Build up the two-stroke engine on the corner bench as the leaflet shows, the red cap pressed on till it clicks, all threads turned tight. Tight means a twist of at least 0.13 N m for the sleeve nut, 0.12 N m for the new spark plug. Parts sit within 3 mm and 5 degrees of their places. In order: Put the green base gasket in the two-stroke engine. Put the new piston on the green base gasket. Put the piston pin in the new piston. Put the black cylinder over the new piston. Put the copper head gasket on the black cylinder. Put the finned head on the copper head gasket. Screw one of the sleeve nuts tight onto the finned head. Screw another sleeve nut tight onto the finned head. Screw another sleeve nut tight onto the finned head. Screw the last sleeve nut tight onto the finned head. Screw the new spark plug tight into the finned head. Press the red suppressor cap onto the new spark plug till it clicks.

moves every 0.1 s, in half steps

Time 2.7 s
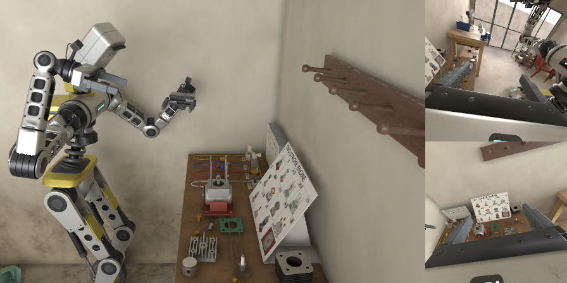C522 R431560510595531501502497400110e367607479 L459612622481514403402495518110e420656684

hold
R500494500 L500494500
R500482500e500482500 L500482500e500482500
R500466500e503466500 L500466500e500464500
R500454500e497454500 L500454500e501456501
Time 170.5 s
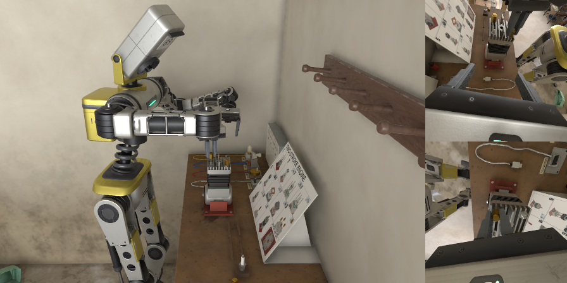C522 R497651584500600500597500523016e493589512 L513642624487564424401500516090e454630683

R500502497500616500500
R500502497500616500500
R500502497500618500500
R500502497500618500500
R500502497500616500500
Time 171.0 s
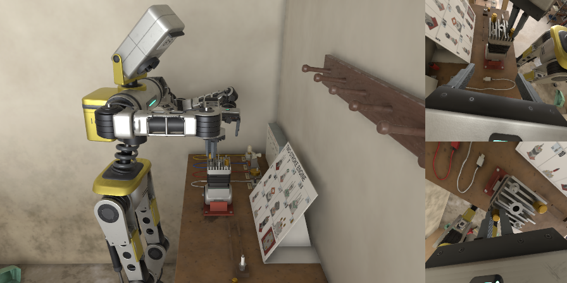C522 R497651584500600500565500424016e493589512 L513642624487564424401500516090e454630683

R500502497500616500500
R499502499500616500500e501496499
R499502499500616500500
R499502499500616500500
R499502499500616500500
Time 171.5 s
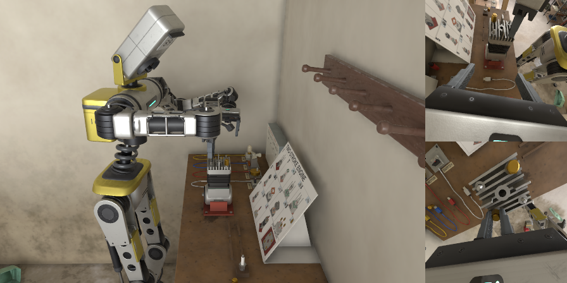C522 R497651584500600501464500407016e493589512 L513642624487564424401499516090e454630683

R499502499500600500500
R500502497499556501500
hold
hold
R500500500500500500500
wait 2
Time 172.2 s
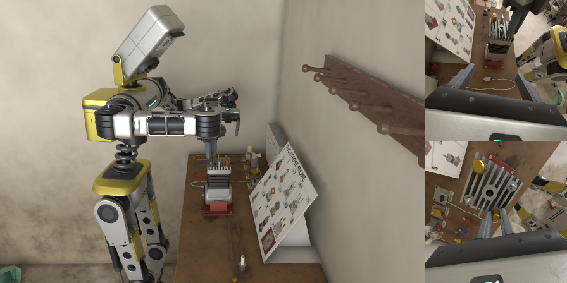C522 R497651584499600501427500432018e493589512 L513642624487564424401500516090e454630683

hold
R500500500500500500510
hold
hold
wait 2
R499492499
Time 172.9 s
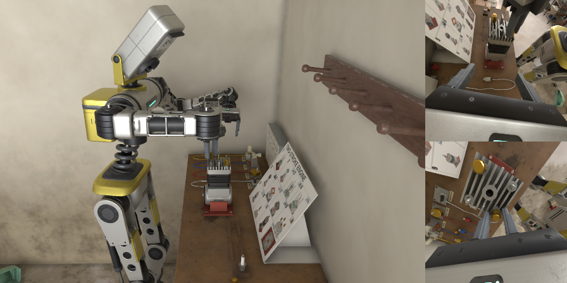C522 R497651584499600501427500432028e493589512 L513642624487564424401500516090e454630683

R500482497
R500470497500502500500
R500462500
R500464500
R500474500
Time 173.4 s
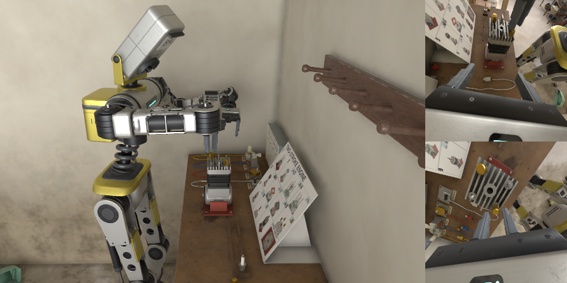C522 R496643583499600501426500433028e493585511 L513642624487564424401500516090e454630683

R500484500
hold
hold
R501500496500498500500
R505498479500488500500
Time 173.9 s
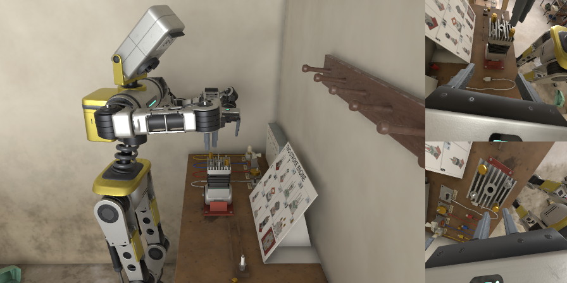C522 R497641583499600501427500432028e493584511 L513642624487564424401500516090e454630683

R506494455500476500503
R510490427500462500500
R513490404500448500500
R516500390500440500500
R518512386499436499500
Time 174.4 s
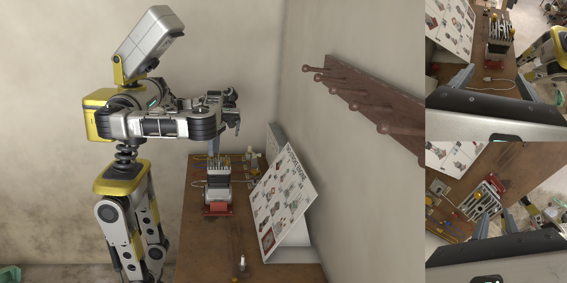C522 R500639562500600501459501409031e489584490 L513642624487564424401500516090e454630683

R516528387499434499500
R515538391499434501500
R515546394499436501500
R516552396500438500500
R516554396500438500500
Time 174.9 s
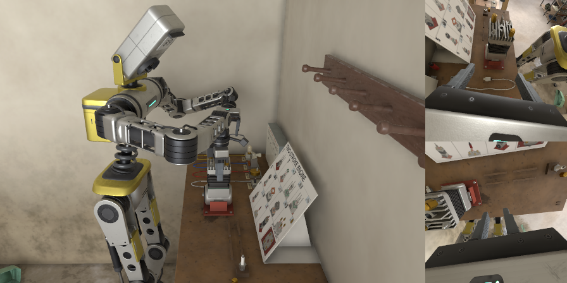C522 R505650532500600501518501402031e475590466 L513642624487564424401500516090e454630683

R515554394499436499500
R515556397499436499500
R515556397500436500500e446512458
R516554396500436500500e448508464
R515554397499436499500e457508472
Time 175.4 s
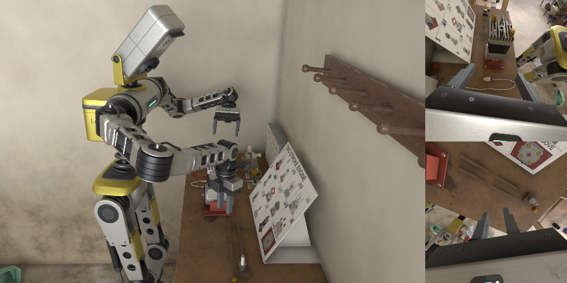C522 R509665503500600501571501429031e460595452 L513642624487564424401500516090e454630683

R515554397499436499500
R515552397500438500500
R515552397500438500500
R516552401499440499500
R511546414499446499500
